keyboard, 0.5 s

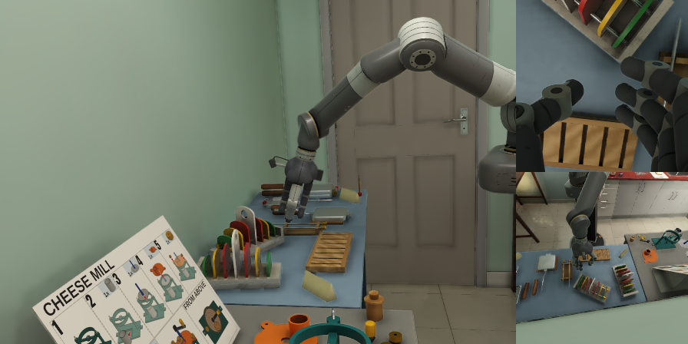R 66 441 1485, -30 95 7, 17 -2 98, 35, tips 0 -33 175, 30 28 178, 0 25 177, -30 28 178. Base. Camera 1395, -2 20 98, 100 8 0

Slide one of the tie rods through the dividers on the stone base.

> d54 f20 w101 k1 e2 l12 z2 thumb 0 -1 1 index 0 1 1 middle 0 4 1 ring 0 1 1
